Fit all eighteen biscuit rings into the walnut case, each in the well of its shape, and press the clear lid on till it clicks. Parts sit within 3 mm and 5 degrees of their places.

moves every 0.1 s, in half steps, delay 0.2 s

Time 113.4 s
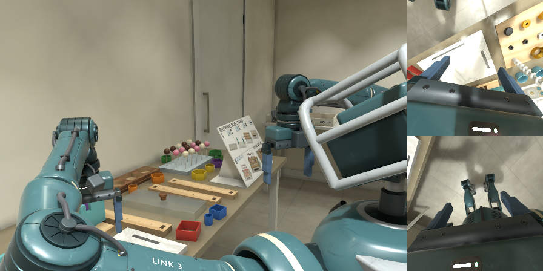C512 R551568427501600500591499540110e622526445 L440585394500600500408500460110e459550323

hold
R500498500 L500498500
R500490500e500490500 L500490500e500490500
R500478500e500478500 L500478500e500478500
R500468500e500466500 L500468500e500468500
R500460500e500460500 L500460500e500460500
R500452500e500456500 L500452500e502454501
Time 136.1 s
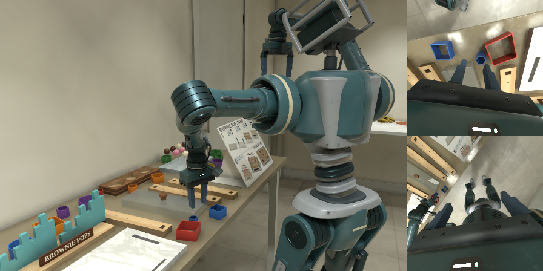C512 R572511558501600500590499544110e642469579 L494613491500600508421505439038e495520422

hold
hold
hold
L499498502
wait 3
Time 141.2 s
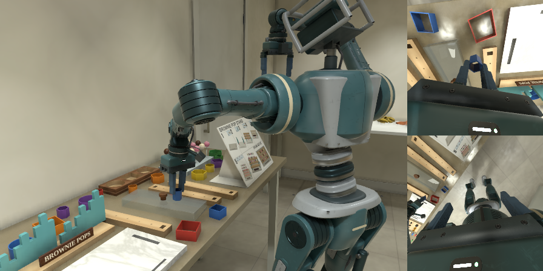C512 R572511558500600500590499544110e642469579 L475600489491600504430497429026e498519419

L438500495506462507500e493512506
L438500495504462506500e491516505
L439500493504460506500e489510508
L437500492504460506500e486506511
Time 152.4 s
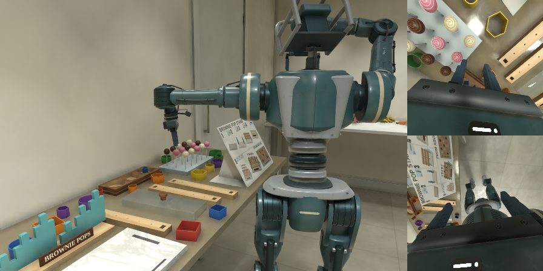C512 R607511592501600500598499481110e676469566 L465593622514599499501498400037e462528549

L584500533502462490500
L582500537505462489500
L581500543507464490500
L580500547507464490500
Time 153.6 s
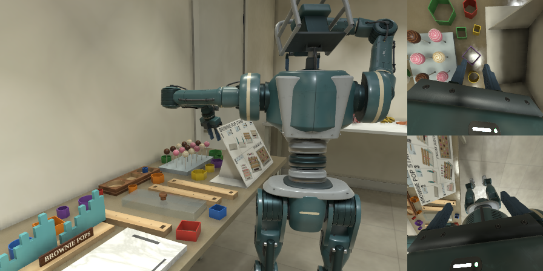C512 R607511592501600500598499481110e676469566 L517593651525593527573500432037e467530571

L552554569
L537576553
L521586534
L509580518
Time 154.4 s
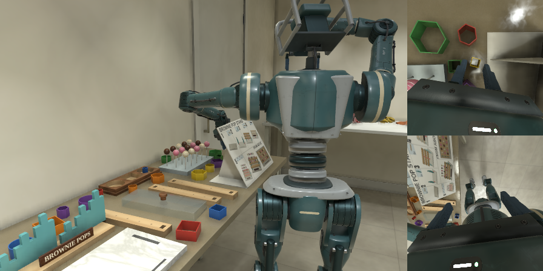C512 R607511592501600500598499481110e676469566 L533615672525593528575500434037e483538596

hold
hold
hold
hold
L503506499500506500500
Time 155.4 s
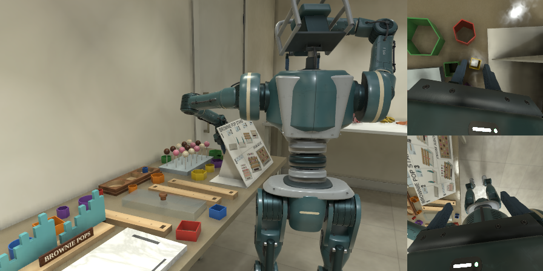C512 R607511592500600500598499481110e676469566 L534621672527593527571500430037e485540597

L500516500
L502510501
hold
L500502500
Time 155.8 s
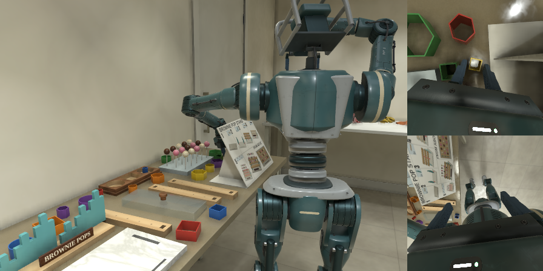C512 R607511592501600500598499481110e676469566 L534625671527593526570499429037e486542598

L500500500500500500485
hold
hold
hold
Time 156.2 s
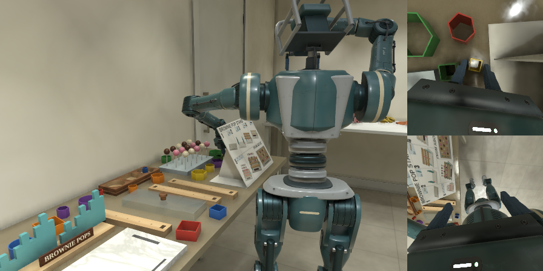C512 R607511592501600500598499481110e676469566 L534626671527593526570500429037e486543598

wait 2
L500498500500500500495
L500486500
L498468499
L498440499
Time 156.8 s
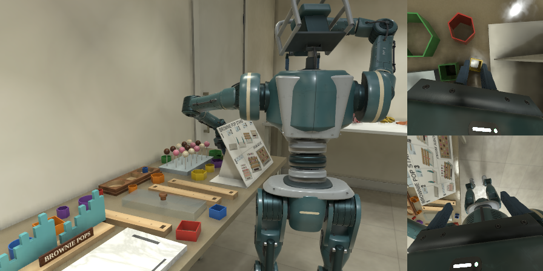C512 R607511592501600500598499481110e676469566 L534626671527593526570500429025e486543598

L496418498500498500500e481462489
L493402497500496500500
L488394492500494500500
L481394489498492499500
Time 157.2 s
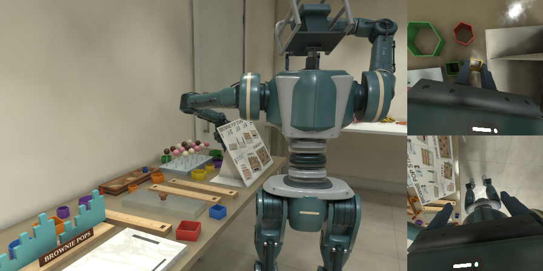C512 R607511592501600500598499481110e676469566 L534615671527593526570500429025e483538596

L470398484498486499500
L451416472500478500500
L433436459500470500500
L418466453500466500500
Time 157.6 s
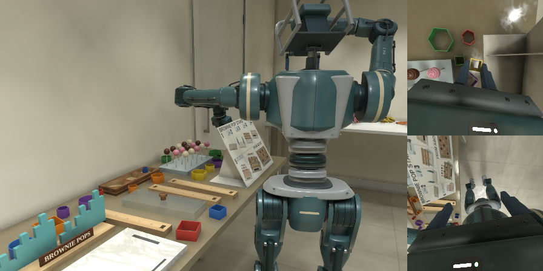C512 R607511592500600500598499481110e676469566 L530593669525593528575499434025e478531590

L413488450500462500500
L411500449500462500500
L412502447500462500500
L412502447500462500500
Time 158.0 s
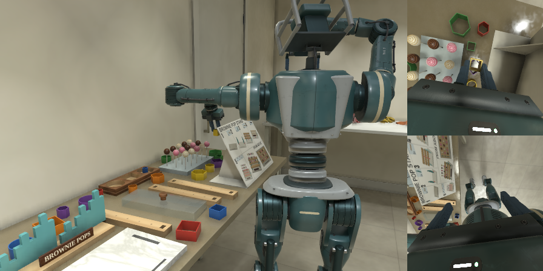C512 R607511592500600500598499481110e676469566 L514584660518592534588500453025e469528575

L412502447500462500500
L411500449498462499500
L411500449498460499500
Re500500500 L411500449500460500500e493506430
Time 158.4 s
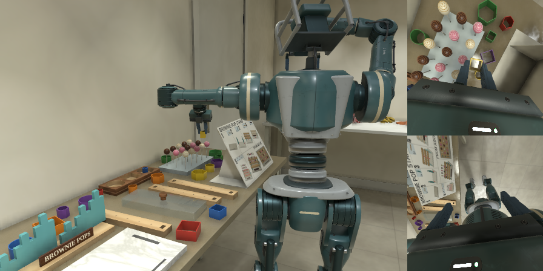C512 R607511592500600500598500481110e676469566 L496584649508592538598500479025e464528558

L412500447499462502500
L412500447500462500500
L411500449500462500500
L411500449500462500500
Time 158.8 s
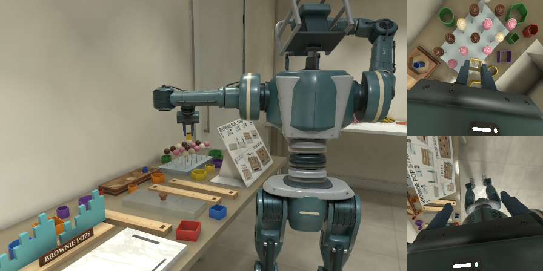C512 R607511592500600500598500481110e676469566 L477584638498592538600499507025e462529544

L411500449499462502500e507504452
L412500447499460502500e506506454
L412500447500460500500
L412500447500462500500
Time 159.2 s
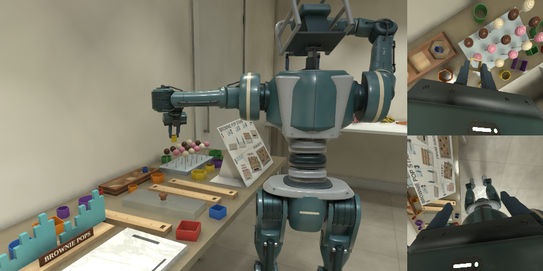C512 R607511592500600500598500481110e676469566 L459584627488592536594499534025e463529532

L411500449499462502500
L411500449499462502500e507502477
L411502449500462500500e505504480
L411510449502462501500e504504486
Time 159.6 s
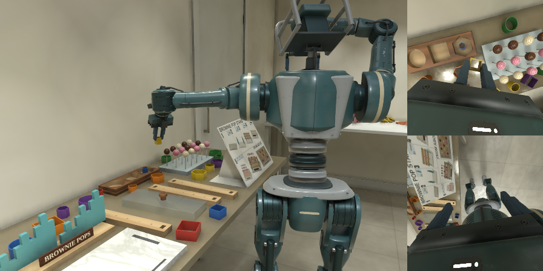C512 R607511592500600500598500481110e676469566 L441584616478592531581500559025e465529525

L414522448499462502500e502500490
L426548456499466502500e502506501
L439574465499474502500
L457592478499482502500
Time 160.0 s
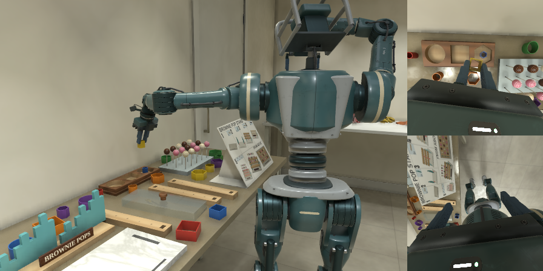C512 R607511592500600500598500481110e676469566 L422586605470592524562499579025e465529522

L475598484500488500500
L488590492e497518521
L494574495
L498552499
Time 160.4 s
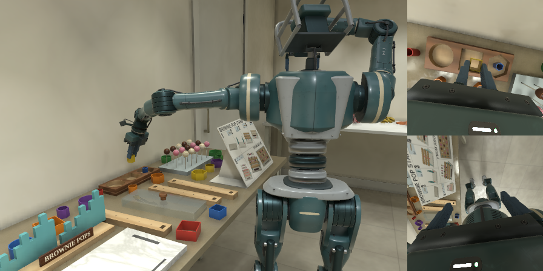C512 R607511592500600500598500481110e676469566 L413604599467592519549500587025e464531526

L499532497
L502514501
hold
L500500500500498500500
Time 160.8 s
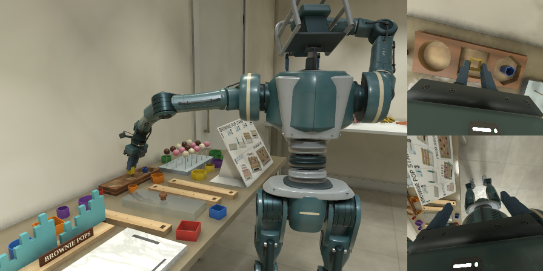C512 R607511592500600500598499481110e676469566 L412616599467592519549500587025e464533529

hold
hold
L501506498
L502512496
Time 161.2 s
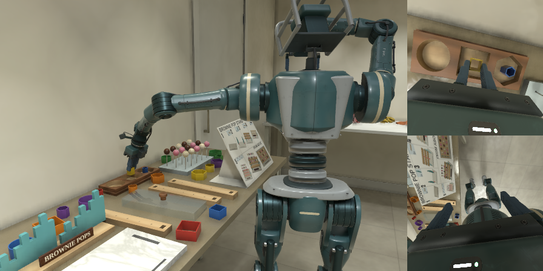C512 R607511592500600500598499481110e676469566 L412616599467592519548499588025e464533530

L502516496
L504518497
L503522499
L500522500
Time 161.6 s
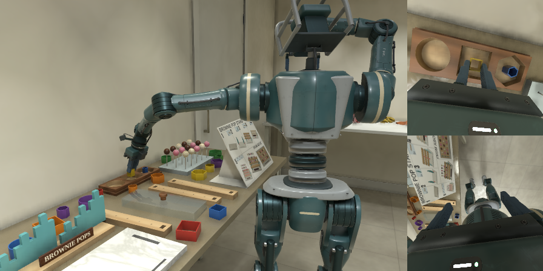C512 R607511592501600500598499481110e676469566 L412618598467592519548500588025e464534530

L500518500
L500514500
L500510500
L500506500
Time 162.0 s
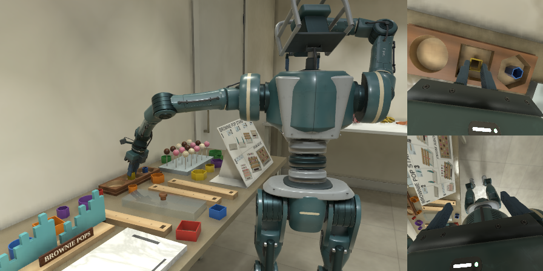C512 R607511592501600500598499481110e676469566 L412623598467592519548500588025e463534532

hold
hold
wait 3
L500500500499500502510
L500500500499500502508
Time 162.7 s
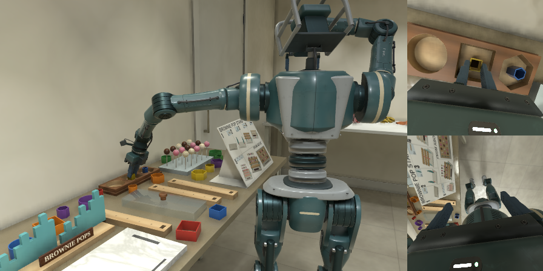C512 R607511592501600500598499481110e676469566 L412624598467592519548500588025e463534533

hold
hold
L500494500
L500480500
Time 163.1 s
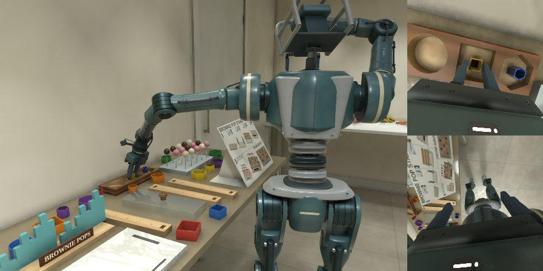C512 R607511592501600500598499481110e676469566 L412624598466592518548500588033e463534533

L502460505500498500500e503500479
L506440516501494498500
L511444532501490498506
L516466545500486500500
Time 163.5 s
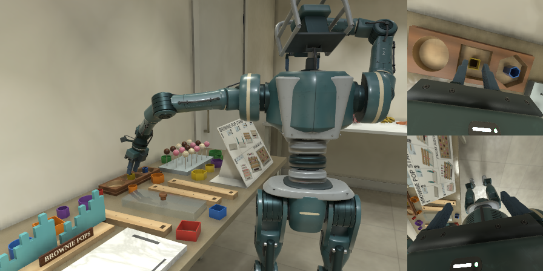C512 R607511592501600500598499481110e676470566 L413619599466592518547500588033e463534531

L516488550500486500500
L513498539500490500500
L508500521500494500500
hold
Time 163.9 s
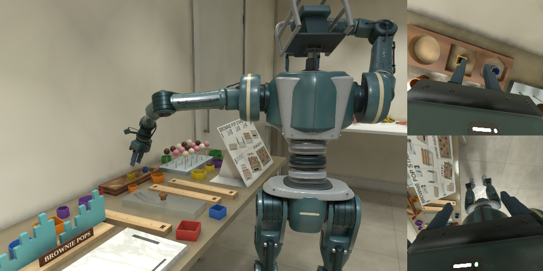C512 R607511592500600500598499481110e676470566 L416612608465592515539500592039e463532535

hold
hold
B497501500
B488504501
B475508502
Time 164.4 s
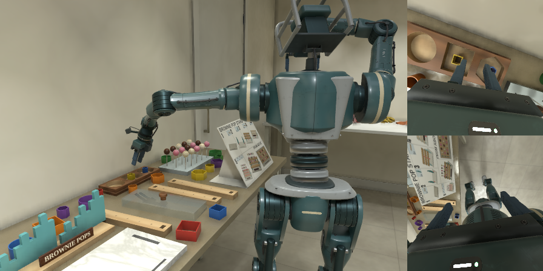C512 R607511592501600500598499481110e676470566 L416612609465592515538500593039e463532538

B462512502
B451515502
B443517502
B439518503
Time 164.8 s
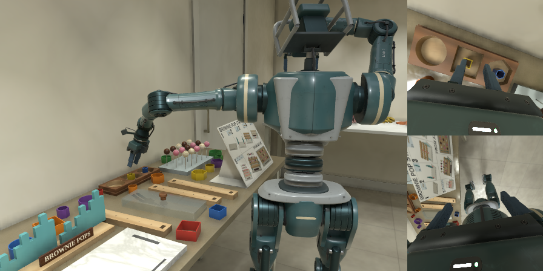C512 R604511587500600499598500481110e672470558 L413612603465592514537500593039e458532529

B438519503
B440519503
B446517503
B454514503
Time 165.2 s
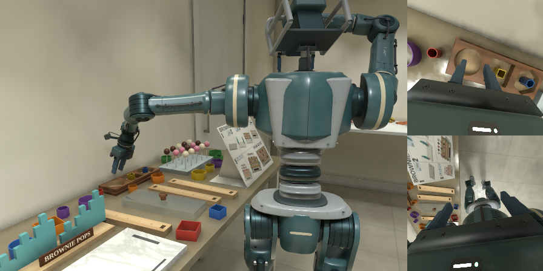C512 R590511561500600500598500482110e659470536 L399612576465592514537500593039e446532505

B465511502
B477507501
hold
hold
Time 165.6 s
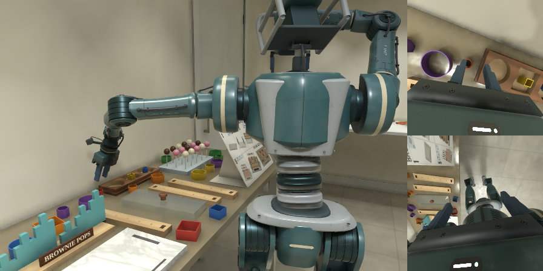C512 R580511542501600500599499483110e649470518 L389612556465592514536499593039e436532486

hold
hold
hold
hold
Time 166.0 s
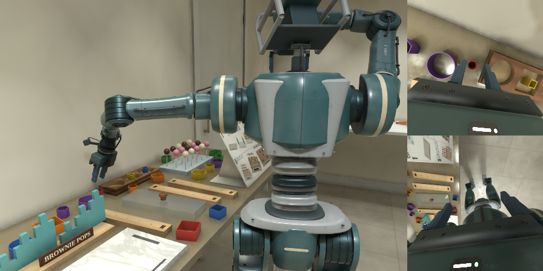C512 R579511541500600500599499483110e648470516 L388612554464592514536500593039e435532483

hold
hold
hold
L501512498
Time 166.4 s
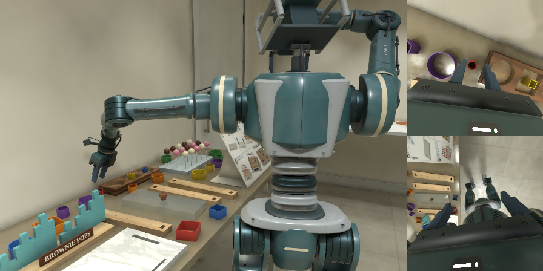C512 R579511541500600500599499483110e648470516 L388612554464592514536500593039e435532483

L502524496
L502538496501500498500
L501544498
L499544497
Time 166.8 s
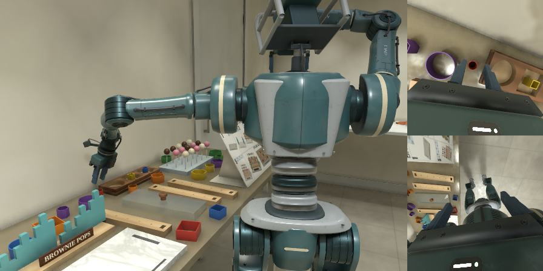C512 R579511540500600500599499483110e648470516 L388615554465592514536500593039e435532484

L500538500
L500526500
L500516500
hold
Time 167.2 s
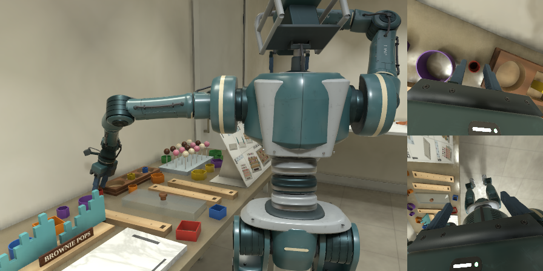C512 R579511540501600500599499483110e648470516 L388623553465593514536499593039e435532489

L500502500
hold
L500500500500500500485
hold
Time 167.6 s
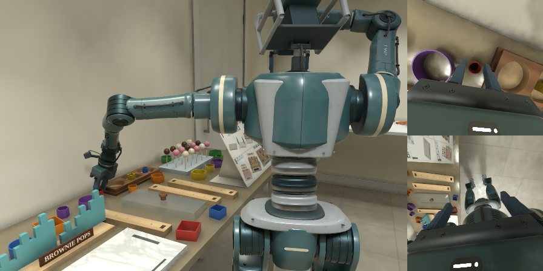C512 R579511540500600500599499483110e648470516 L388626553465593515536499593039e435532490

hold
hold
hold
hold
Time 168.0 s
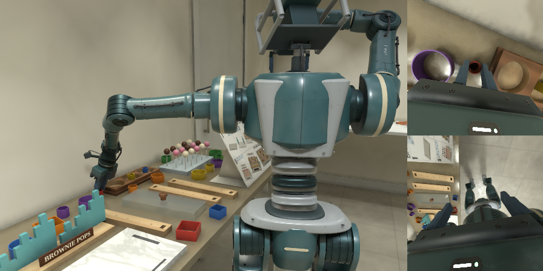C512 R579511540501600500599499483110e648470516 L388626553465593515536499593027e435532490

L502492501500500500495
L502478501
L505458509500502500500
L512440526500504500500
L524442553500508500500
L536462579499514502500
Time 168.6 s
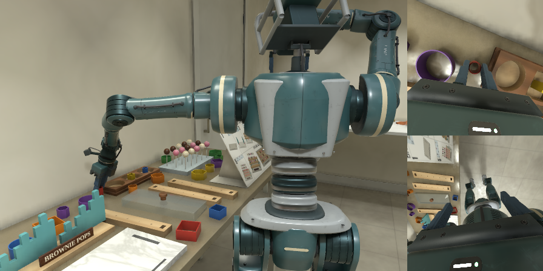C512 R579511540501600500599499483110e648470516 L388621554465593515536499593027e435532488

L540488588499516502500
L536508579500514500500
L525518554500508500500
L514522531500506500500
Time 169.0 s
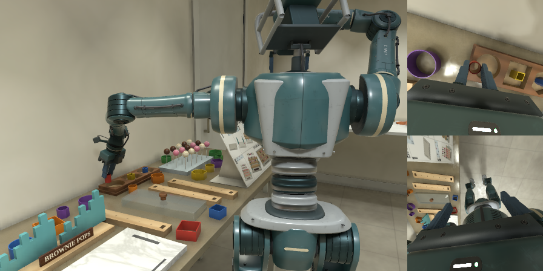C512 R579511540501600500599499483110e648470516 L395613568466592517544499590027e435531494

L506516512
L501508503
L500502500
hold
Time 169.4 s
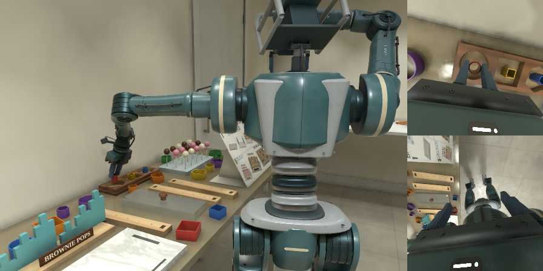C512 R579511541501600500599499483110e648470516 L398617576467593519548499588027e436531502

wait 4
L502500501
hold
hold
hold
L499506502
L501514503501500503500
L502522501500500504500
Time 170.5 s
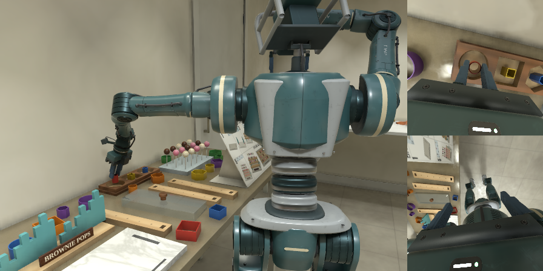C512 R579511540501600500599499483110e648470516 L398617576467593519548499588027e436531502

L502526501
L500524500
L500520500
L500514500
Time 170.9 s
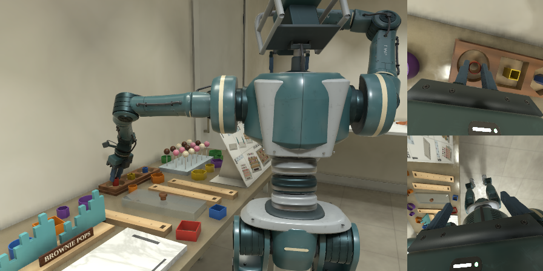C512 R579511540501600500599499483110e648470516 L399621576465592519548500588027e436531505

L500508500
L500504500
hold
hold
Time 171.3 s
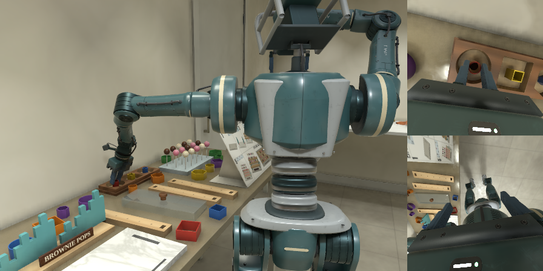C512 R579511540500600500599500483110e648470516 L399624576465592519548500588027e437532507

hold
hold
L500502500500500500510
L500502500500500500508
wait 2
L500492500
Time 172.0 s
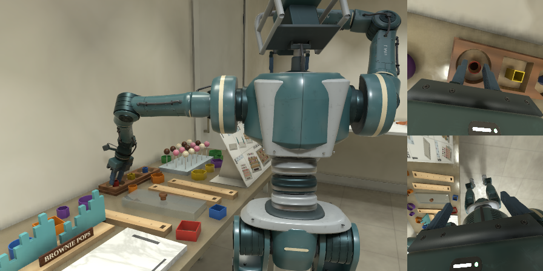C512 R579511540501600500599499483110e648470516 L399624576465592519548500588035e437532507

L503480499
L515468492500498500500
L535462481501494498500
L555466468501490498514e494500442
L571480458501486498500e496504443
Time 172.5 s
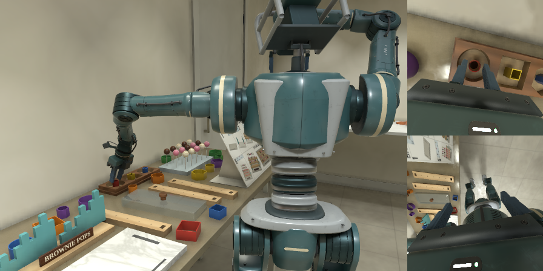C512 R579511541501600500599499483110e648470516 L400621576465592519548500588035e436531504

L575496458499486497500
L566506463499488497500
L549510472499492497500
L531512481
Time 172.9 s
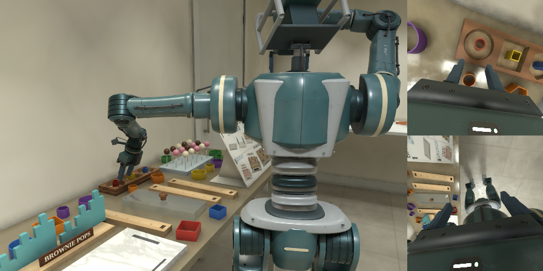C512 R579511540501600500599499483110e648470516 L413616568465592516540499592049e435531493

L516510490500498500500
L506506496
hold
hold
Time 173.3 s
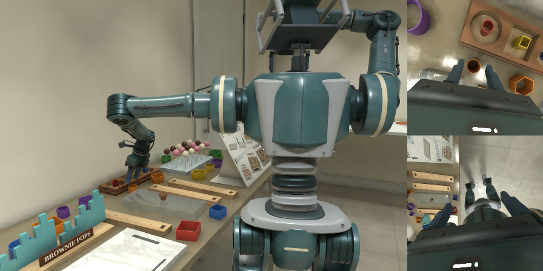C512 R579511540501600500599499483110e648470516 L420618564465592515536499593049e435531491

hold
hold
L500508500
L499514502499500497500
L500522500
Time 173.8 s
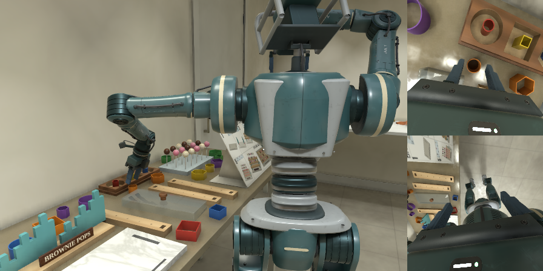C512 R579511540501600500599499483110e648470516 L421618564465592515536499593049e435531491

L500526500
L500526500
L500522500
L500514500
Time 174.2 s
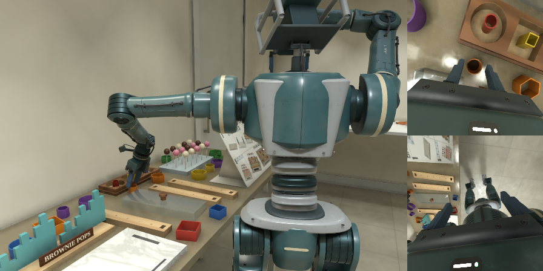C512 R579511540501600500599499483110e648470516 L421622564466593514536499593049e435531493

L500508500
L500504500
hold
hold
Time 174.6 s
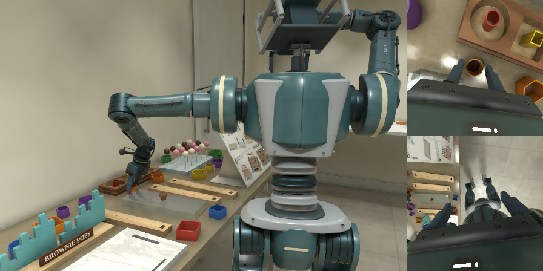C512 R579511540500600500599499483110e648470516 L421626564466593514536499593049e435531496

L500500500500500500485
hold
hold
hold
hold
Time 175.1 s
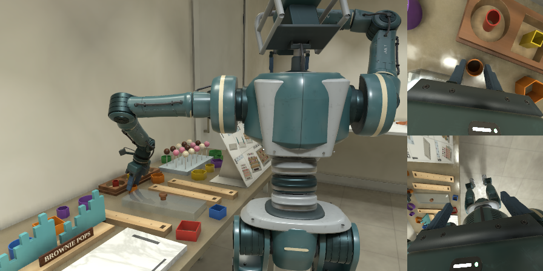C512 R579511540501600500599499483110e648470516 L421626564466593514536499593037e435531496

L500500500500500500496
L500498500
L500486500
L496468503
L485444508500502500500
L467432518500506500500e500504471
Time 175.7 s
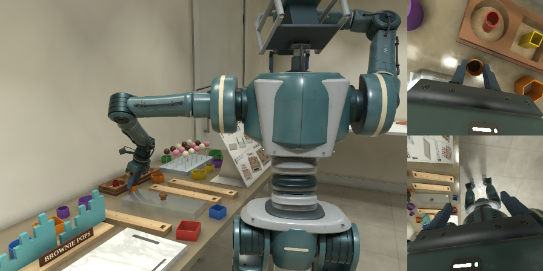C512 R579511541501600500599499483110e648470516 L421625564466593514536499593037e435531495

L441446532500510500500e500506496
L420470544500512500500e501502522
L419490546500514500500e502498538
L433502539502512501500e502500543
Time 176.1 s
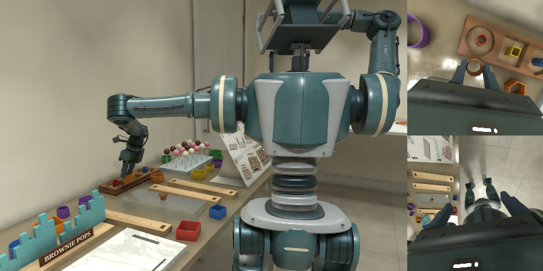C512 R579511540500600500599500483110e648470516 L412613569467593516541499591037e435531491

L454510527501508503500
L473512516
L488508506500502500500
hold
